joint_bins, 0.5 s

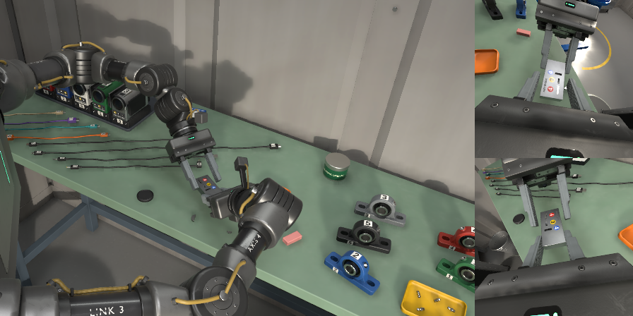R joints 71 1 -65 59 -66 17 -143, 549 144 928, -23 81 -55, 96 27 -1, 40. L joints 60 56 -63 108 -47 12 -116, 537 188 939, 23 -80 -55, -96 -28 1, 53. Torso joints 703. Camera 304 -670 1728, 26 73 -62, 96 -29 7

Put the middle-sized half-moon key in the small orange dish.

128 128 128 128 128 128 128 0 136 135 130 138 117 128 137 30 128
